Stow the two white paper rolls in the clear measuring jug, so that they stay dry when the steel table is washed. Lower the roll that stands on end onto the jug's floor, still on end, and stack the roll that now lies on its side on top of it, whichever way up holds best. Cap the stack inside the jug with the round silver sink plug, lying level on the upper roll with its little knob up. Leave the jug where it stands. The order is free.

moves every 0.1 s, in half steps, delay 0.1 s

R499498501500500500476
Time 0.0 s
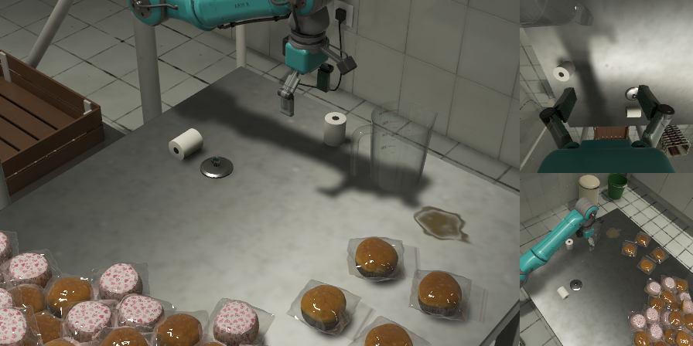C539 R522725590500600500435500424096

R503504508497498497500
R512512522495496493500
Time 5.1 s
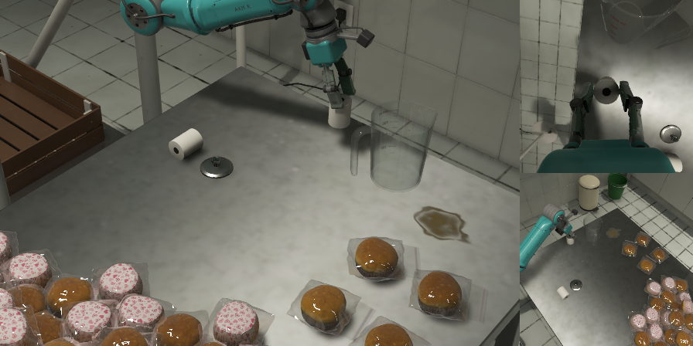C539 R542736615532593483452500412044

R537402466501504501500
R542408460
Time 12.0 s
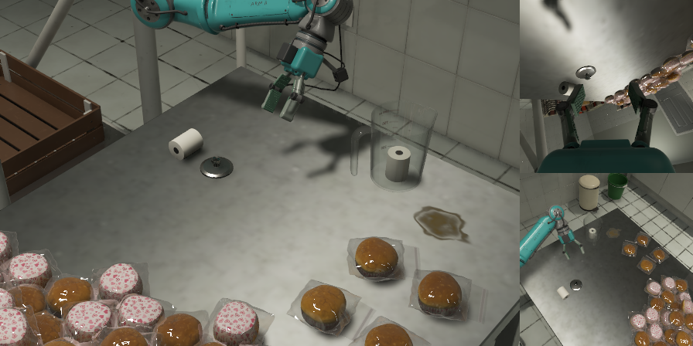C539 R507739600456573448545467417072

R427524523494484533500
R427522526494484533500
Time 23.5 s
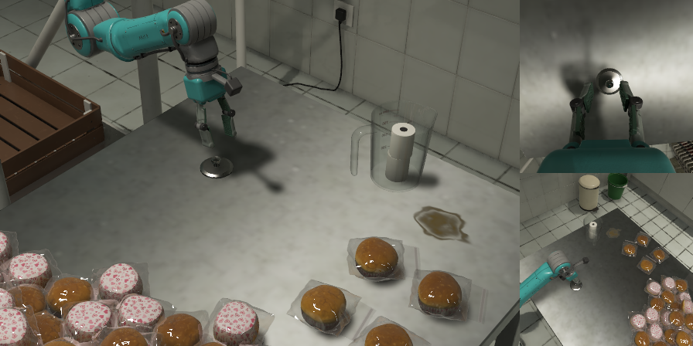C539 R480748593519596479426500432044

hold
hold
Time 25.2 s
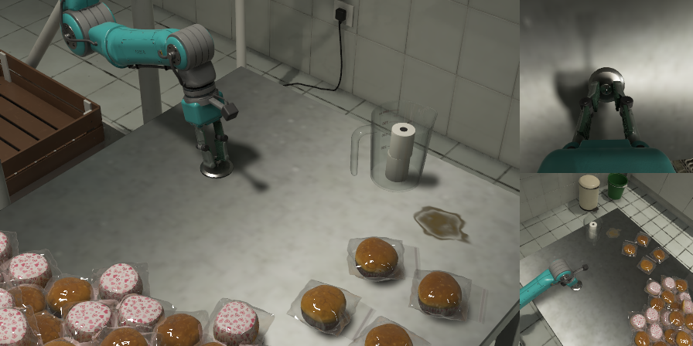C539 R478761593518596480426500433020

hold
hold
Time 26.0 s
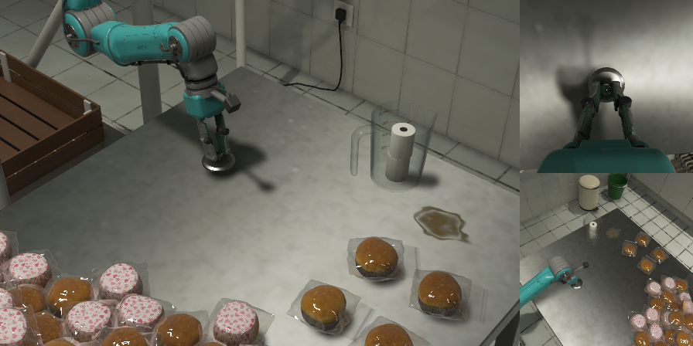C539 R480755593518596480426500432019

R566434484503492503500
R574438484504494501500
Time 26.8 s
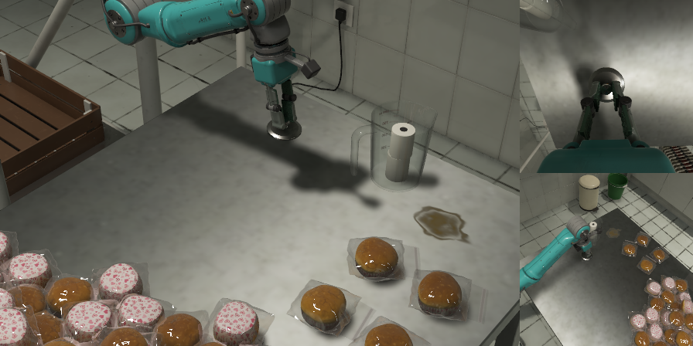C539 R514730585517598487434501425019

R587454491499492499500
R590458491501492499500
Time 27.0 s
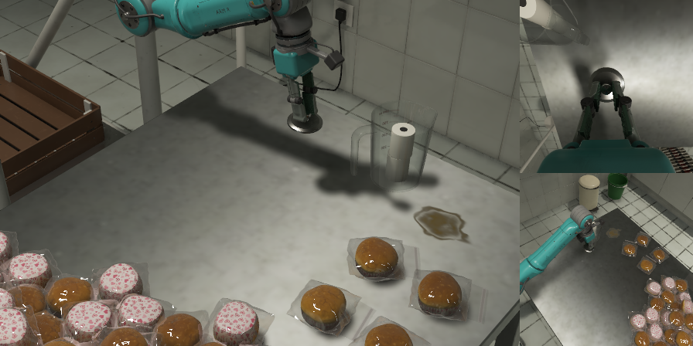C539 R524725584517598487436501423019

R592464495500492497500
R595472497497492497500
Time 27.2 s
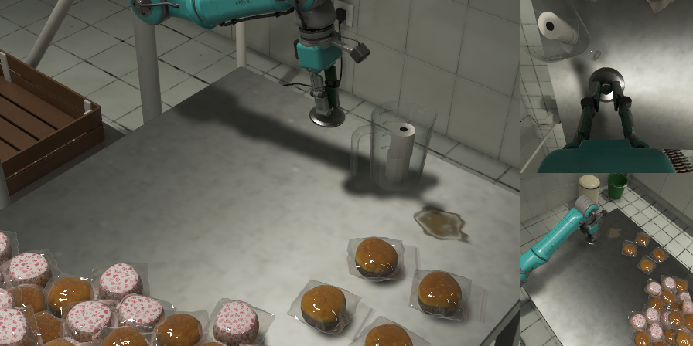C539 R532722583517598488438501421019

R596486502497492497500
R595496509496492496500
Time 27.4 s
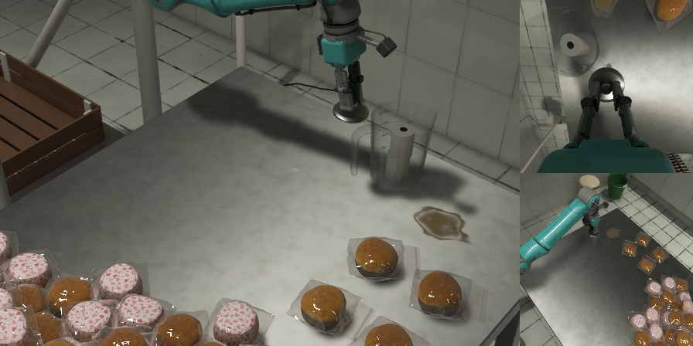C539 R543719583518598488441501420019

R590502515495490493500
R581506518494490492500
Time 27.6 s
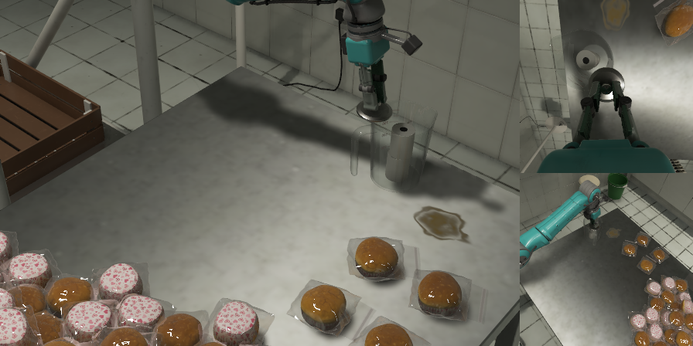C539 R554719584518598488443501418019

R562508516495494493500
R539506511496496496500
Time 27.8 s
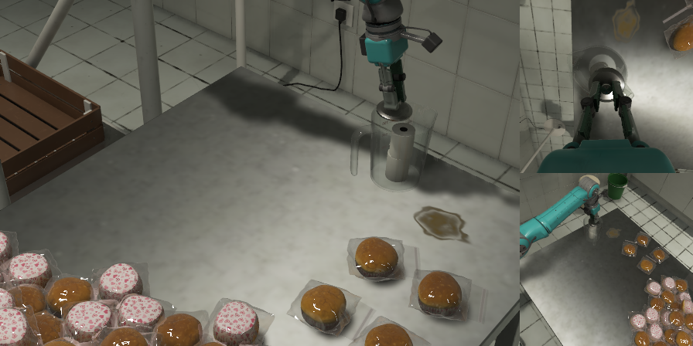C539 R565720586521597487447500415019

R517502505
R503500503
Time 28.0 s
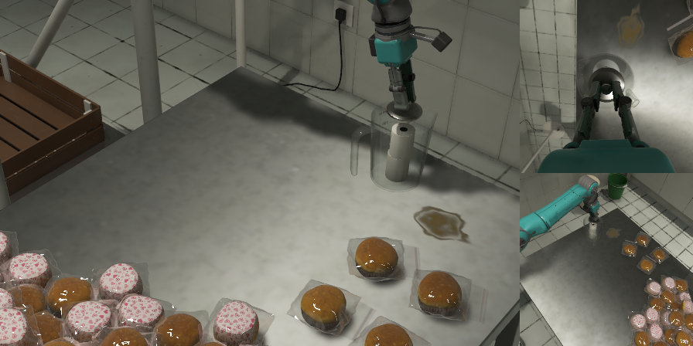C539 R568721587522596486448500415019

R497496500500500497500
hold
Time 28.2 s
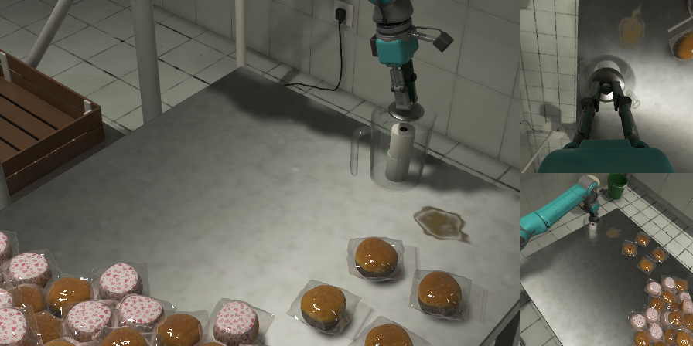C539 R569721587523596486448500415019

R497498500
R499502501
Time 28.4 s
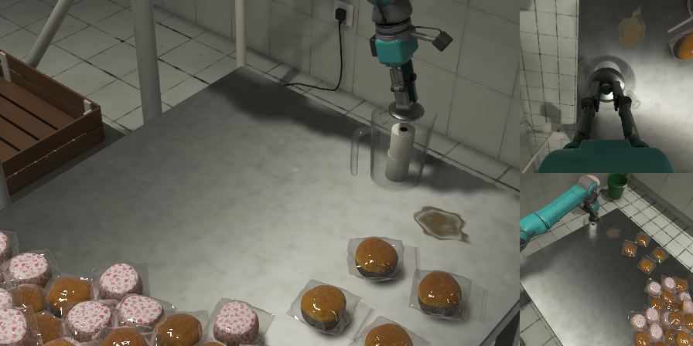C539 R569721587524596486448500415019

R499516501
R499530501
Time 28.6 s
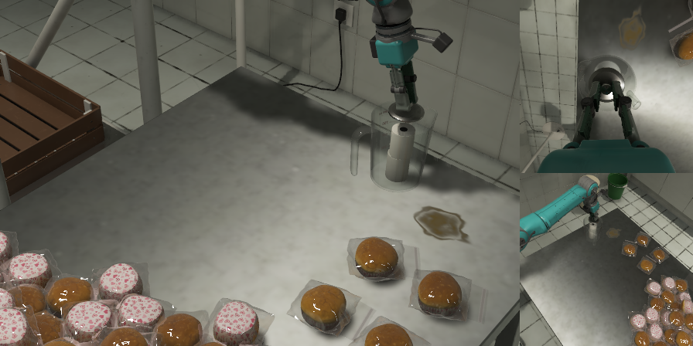C539 R569722587524596486448500415019

R499534501
R499530501
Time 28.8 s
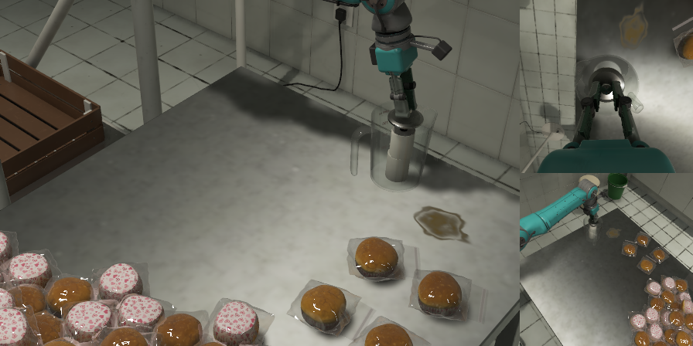C539 R569727587523596486448500415019

R497522500
R497514500
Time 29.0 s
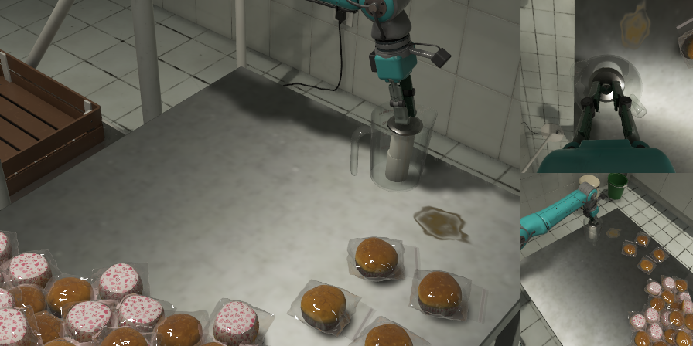C539 R569730587524596486448500415019

R496506502
hold
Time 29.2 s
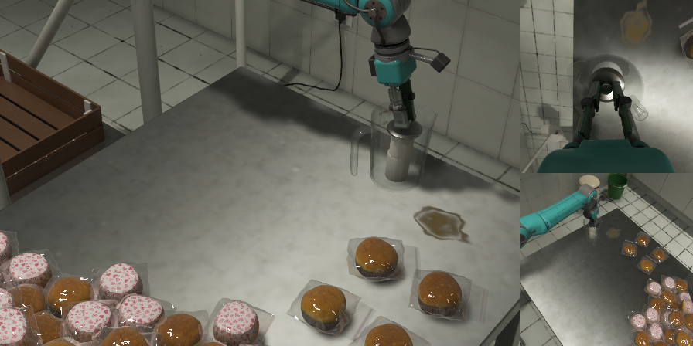C539 R569732587524596486448500415019

hold
R496498502500500500515
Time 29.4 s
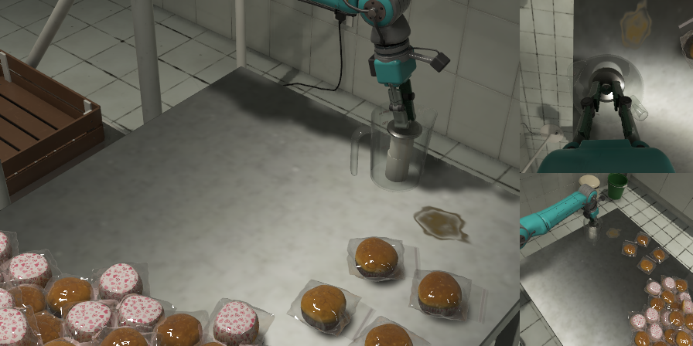C539 R569732587524596486448500415019

hold
hold
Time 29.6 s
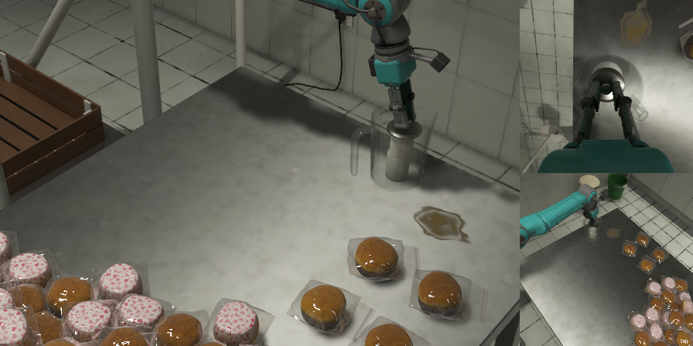C539 R569732587524596486448500415020

hold
R499492501500500500540
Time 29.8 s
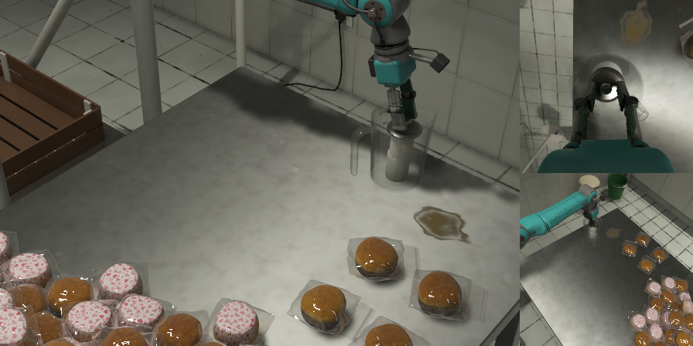C539 R569732587524596486448500415035

R499474501500500500540
R497448503500500500537
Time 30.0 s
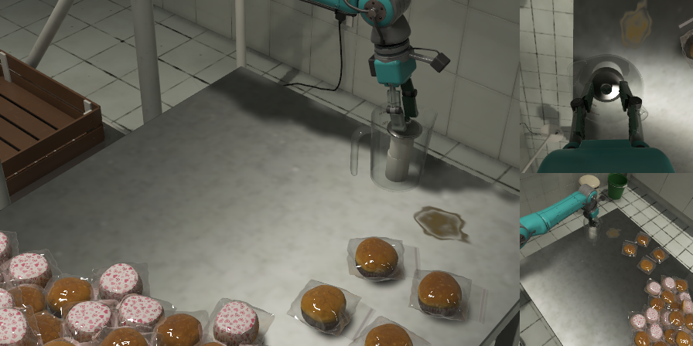C539 R569731587523596486448500415051

R488428508
R479416511
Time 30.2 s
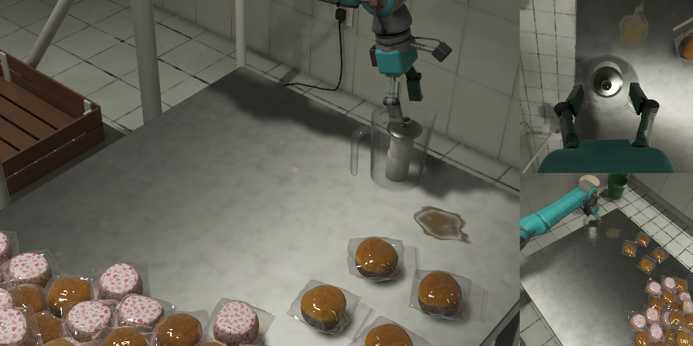C539 R569724587524596486448500415075

R478430512
R481452512
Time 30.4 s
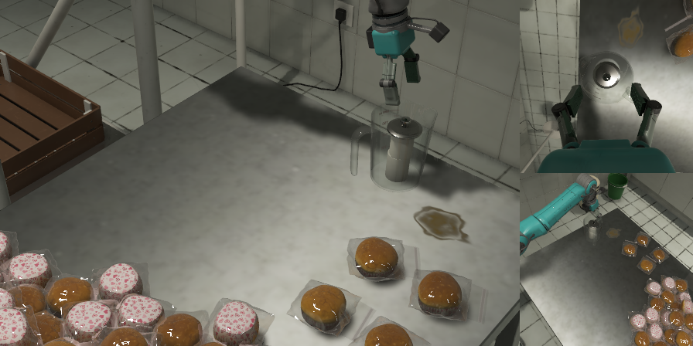C539 R567717588524596486448500415079

R488476508
R494490503
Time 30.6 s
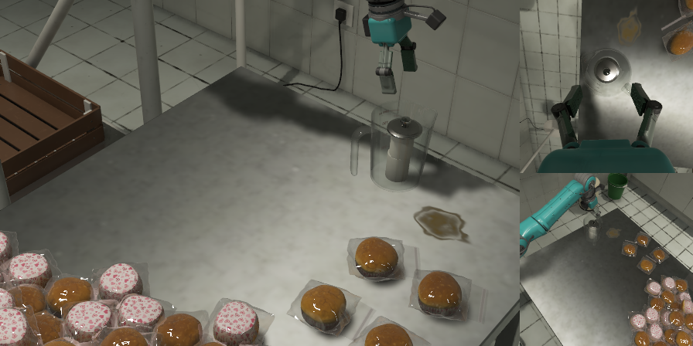C539 R565711589524596486448500415080

hold
hold
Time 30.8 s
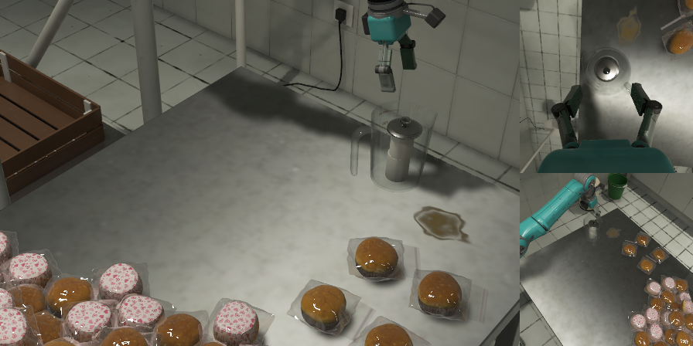C539 R565711589524596486448500415080

hold
hold
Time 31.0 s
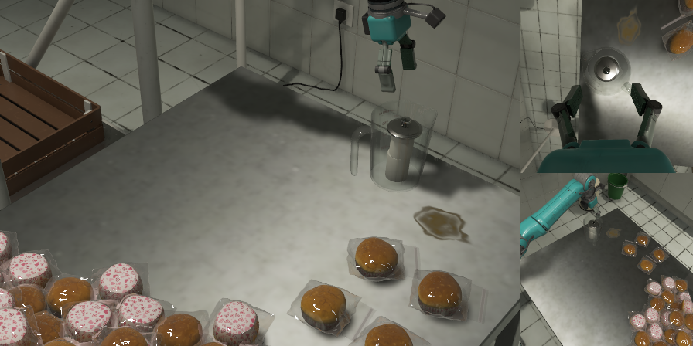C539 R565711589523596486448500415080

hold
hold
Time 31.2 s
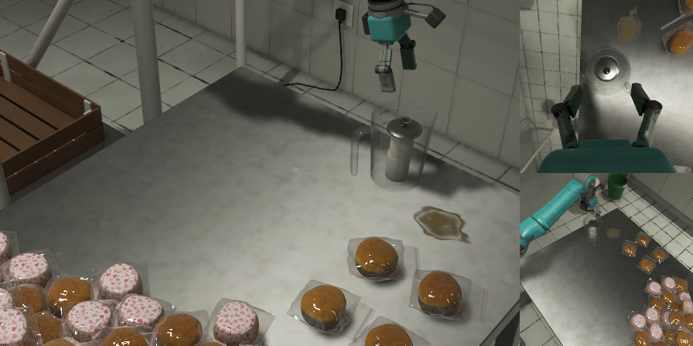C539 R565711589523596486448500415080

hold
hold
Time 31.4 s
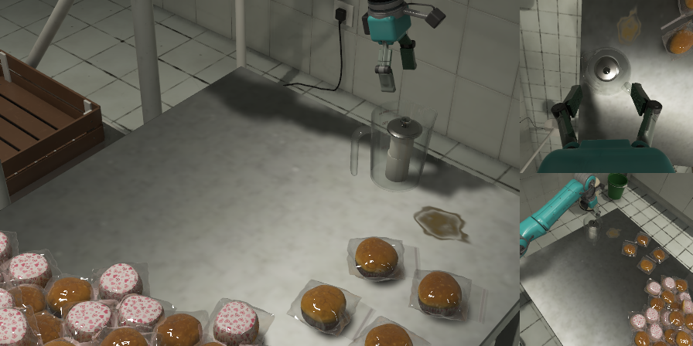C539 R565711589523596486448500415080

done
